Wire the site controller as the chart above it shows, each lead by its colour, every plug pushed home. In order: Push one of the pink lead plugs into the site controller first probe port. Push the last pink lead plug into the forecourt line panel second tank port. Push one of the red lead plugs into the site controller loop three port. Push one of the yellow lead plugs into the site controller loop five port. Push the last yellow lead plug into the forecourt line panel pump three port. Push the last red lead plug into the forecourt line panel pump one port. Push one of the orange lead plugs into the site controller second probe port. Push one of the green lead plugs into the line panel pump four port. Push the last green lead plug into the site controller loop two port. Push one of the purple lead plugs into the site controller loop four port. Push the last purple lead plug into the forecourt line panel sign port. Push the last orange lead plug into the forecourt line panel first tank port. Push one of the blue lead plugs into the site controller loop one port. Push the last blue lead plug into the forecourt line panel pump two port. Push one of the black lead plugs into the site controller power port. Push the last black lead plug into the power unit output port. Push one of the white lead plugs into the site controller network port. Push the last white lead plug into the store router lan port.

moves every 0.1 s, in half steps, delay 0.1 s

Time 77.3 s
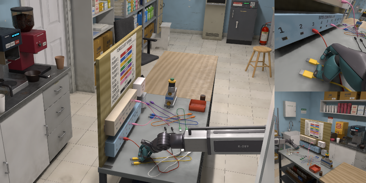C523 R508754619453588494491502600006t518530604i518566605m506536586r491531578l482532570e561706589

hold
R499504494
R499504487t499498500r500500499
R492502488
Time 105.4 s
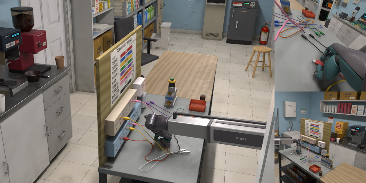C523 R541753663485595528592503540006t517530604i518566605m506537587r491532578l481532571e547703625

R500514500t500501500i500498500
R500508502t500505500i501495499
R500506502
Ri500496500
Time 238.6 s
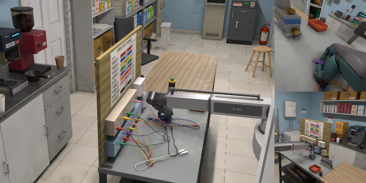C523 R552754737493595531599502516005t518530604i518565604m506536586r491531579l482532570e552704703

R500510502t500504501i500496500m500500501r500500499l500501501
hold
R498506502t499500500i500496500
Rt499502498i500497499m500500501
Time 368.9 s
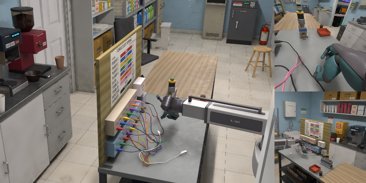C523 R553736700470587540584504554011t517527604i518569605m506536587r492531578l482532570e568693649

R481510406493536494500
R447518423493534494500
R422530451493532494500
R421538475495524497500
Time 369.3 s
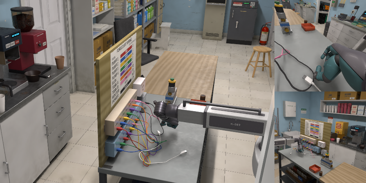C523 R547739681484589543595503530011t517527604i518569605m506536587r492531578l482532570e550695641

R441540490496512499500
R466530497
R485516501
hold
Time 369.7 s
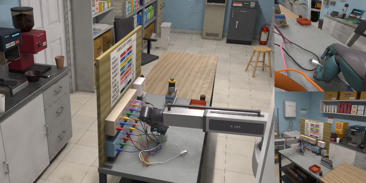C523 R537747679488590542597502522011t517527604i518569605m506536587r492531578l482532570e540701641

hold
R498500502
hold
hold
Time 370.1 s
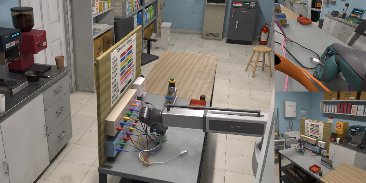C523 R536747679488590542597503522011t517527604i518569605m506536587r492531578l482532570e540701641

hold
R505506517500500502500t500502500
R509512533499500504500t500504499i500495498m500500499r500500499l501500500
R513514537499500504500t500501500i500498500m500500501r499500500l500500501
R511516533499500504500t500502499i500497499m499500500
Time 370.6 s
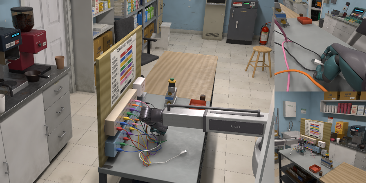C523 R538749684486590542597505522007t517529604i518566605m506536586r492531578l482532570e542702646

R506518520t501508497i501493497m500499497r500499496l501500498
R501520506t500499500i500499500m500501500r501500500l501501500
R498518502t500498501i500502501m500501501
R498514500m500501502r500500501
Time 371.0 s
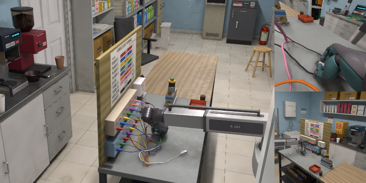C523 R539753687485590541597506522003t518532603i518563604m506536585r492531577l482532569e543705648

R500508500l500500501
R500504500
R497502495
R496500491m500500501
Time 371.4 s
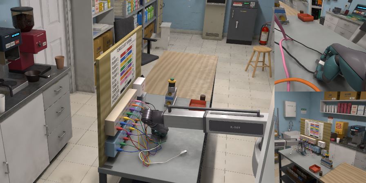C523 R539754687485590541597506522007t517529604i518566605m506536586r491531578l482532570e543706648

R499500487
R501502488
R502500492
R501500496
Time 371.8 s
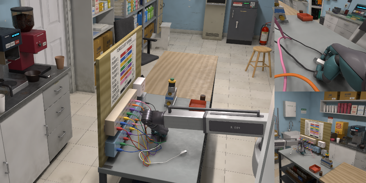C523 R539754684485590541597506522007t518529604i518566605m506536587r491531578l482532570e543706646

hold
R500502500
hold
hold
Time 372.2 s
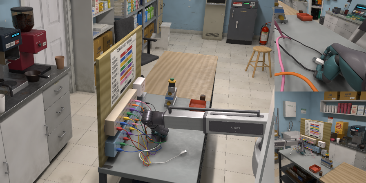C523 R539754684485590541597506522007t518529604i518566605m506536587r491531578l482532570e543706645

R500502502
Ri499500501
hold
hold
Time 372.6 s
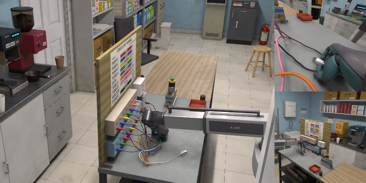C523 R539754684485590541597506522007t518529604i518565605m506536587r491531578l482532570e543706645

Ri499501501
hold
R498504500500502502500
R498506500499504504500
R500508502499506504500t500503500i500497500
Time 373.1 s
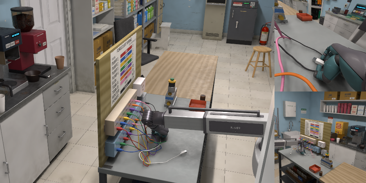C523 R539754684485590542597507521006t518529604i518565605m506536587r491531578l482532570e543706646

R498510502t500505500i501496500
hold
Ri500496500
Rt500501499i500498500
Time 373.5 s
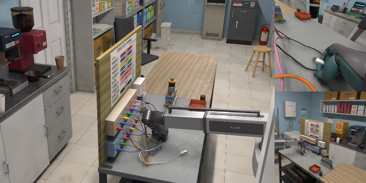C523 R539755684485590542598508519001t518533604i519561603m506536587r491531578l482532570e543706646

Rt500509496i501491496m500499496r500499496l501499498
Rt501517491i503485491m500498496l502499496
Rt502519489i504484489m500498496r500499496
R500502502t502520489i504484490m500498496r500499496l502500496
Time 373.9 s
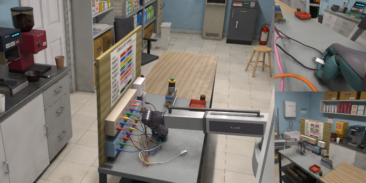C523 R539755684484590542598508519000t518534604i519557602m506535583r492530575l482531567e543706646

R500496502m500498496r500499496l501499496
R500490502t501520488m500499496r500499496l501499496
R500484502t501519488i503485491m500499496r500499496l501499496
R500478500t501514491i502489494m500499496r500499496l501500496
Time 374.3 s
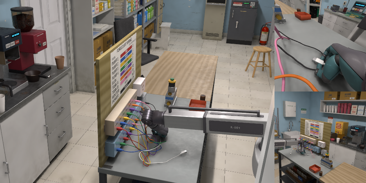C523 R539753684484590542598508519000t517535605i519557603m507533579r492529571l483530562e543704646

R500472500t502510494i502492496m500499496r500499496
R500466502m500499496r500499496l500500498
R500458502m500499496r500500496l500500498
R500466502m500500497
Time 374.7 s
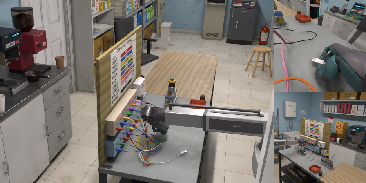C523 R539747684484590542598508519000t517535605i521558604m507532574r492528567l483530558e543698646

R500484502
Rm500501498r500500497l500501500
hold
hold
hold
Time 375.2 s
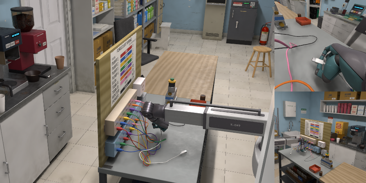C523 R539743684485590542598508519000t517535605i521558604m507532570r492528564l483531556e543696646

R515474505
R530444512
R537424528500496500500
R534416542500492498500
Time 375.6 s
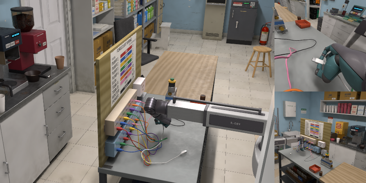C523 R544733687484590541598508521000t517535605i521558604m507532570r492528564l483531556e549687648

R523406544502482498500t501512492i500489493r500501499
R511400535504472499500t502514491i501487492
R505396524504466499500t502516490i500486491
R499396516506466499500t503518488i500485490
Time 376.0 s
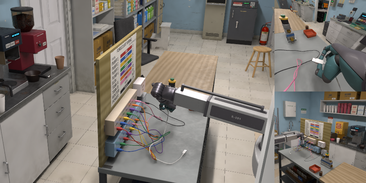C523 R548711694477589539592507539000t517535605i519558603m507532570r492529564l483531557e558669651

R498396512506466499500t503520486i503483488
R495400513506466499500
R486432528506466501500
R477478542506466501500
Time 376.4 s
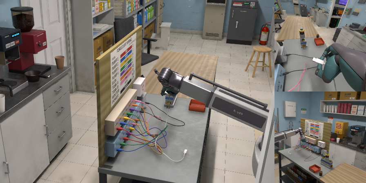C523 R546690698467588535579505562000t516535605i520557603m507532570r492529564l483531557e564653650

R476536546504466501500
R477580542504464501500
R479600541505466503500
R477602540505466503500
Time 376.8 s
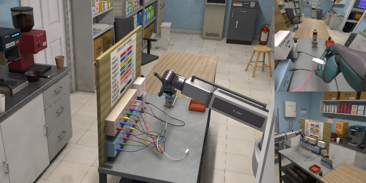C523 R541704707458586528560503580000t516535605i520557603m507532570r492529564l483531557e569666657

R468592544504464503500
R454580543504466503500
R435574527504468503500
R423572504502472502500
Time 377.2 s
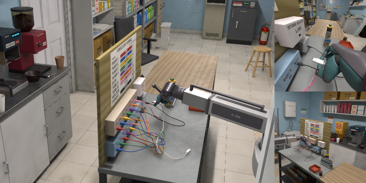C523 R531722715451585519537501593000t516535605i520557603m507532570r492529564l483531557e569682665

R428574485502484502500
R438574473
R454564474
R471548484
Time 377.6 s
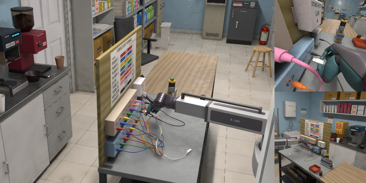C523 R517736711449584516531500595000t516535605i520557603m507532570r492529564l483531557e559695663

R483530492t503519487i503484489m500500499
R494514499t503514491i502488493r499500498l501500500
R498504500t502510493i501491495l501500499
Rl501500500
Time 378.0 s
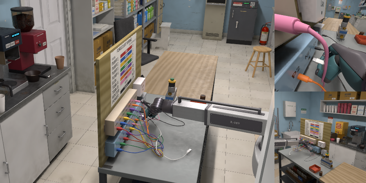C523 R515740709449584516531501595000t517535605i519558604m507532569r492529563l483531556e557698662

Rr500500499
hold
hold
R495498503493496496500
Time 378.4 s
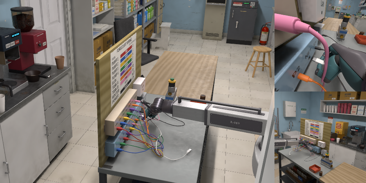C523 R515740709449584516531501595000t517535605i519558604m507532569r492529563l483531556e557698662

R493496505487494493500
R492496507487494493500
R491496504487494493500
R489496502
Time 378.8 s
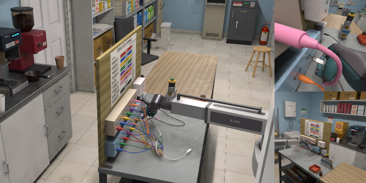C523 R514740710453588505527509596000t517535605i519558604m507532569r492529563l483531556e555694667

R491498502498498498500
R491500502
R491500502
R493500503507500497500
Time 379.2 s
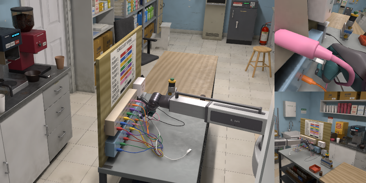C523 R512739710453588504526509596000t517535605i519558604m507532569r492529563l483531556e553693668

R495500503513500497500
R496500501
R496502501500500500500t502512492i502489493
Rt502514491i503487492
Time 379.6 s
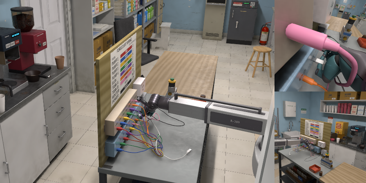C523 R512739711455589509526504596000t517535605i520558604m507532569r492529563l483531556e552694666

Rt502516490i502485490
Rt503518489i502484489
Rt503520487i503483488
R498500502498500500500t504521485i504482486
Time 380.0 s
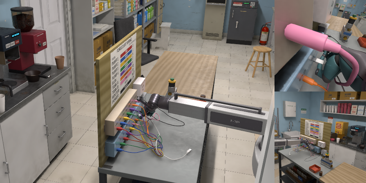C523 R512739711455589509526504596000t517535605i519558603m507532569r492529563l483531556e552694667

R496500501494500501500t504522485i504481486
R494500501491500504500
R492500500494500507500
R490500500499502506500
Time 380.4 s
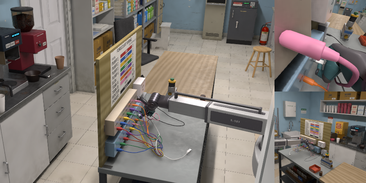C523 R511739711452588505526509596000t516535605i519558603m507532569r492529563l483531556e552694668

R487502501502504509500
R485502501504504511500
R482500500503504513500
R479500502503506513500
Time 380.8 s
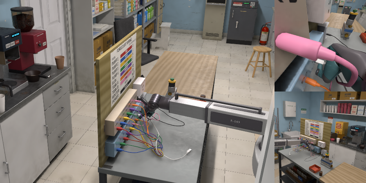C523 R510739711446584508529509595000t515535605i519558603m507532569r492529563l483531556e553695667

R479502502505506513500
R477502501505506513500
hold
R484500501502500502500
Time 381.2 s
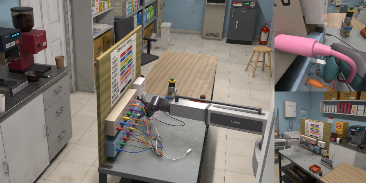C523 R508739711439578513533509594000t513536604i519558603m507532569r492529563l483531556e553698666

hold
hold
R494500499500492500500t506516490i503485490l500500501
R500500498500488500500t502506497i501494497
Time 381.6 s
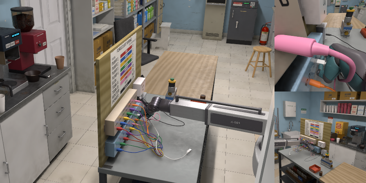C523 R508739711438578512530509595000t513536605i519558603m507532569r492529563l483531556e555698666

R500500498500492500500t499500500i500501500r501500500l501500500
Rt499499500r501500500l501500500
Rr499500500
Rt500498500i500499500r499500500
Rt500496499i500501500
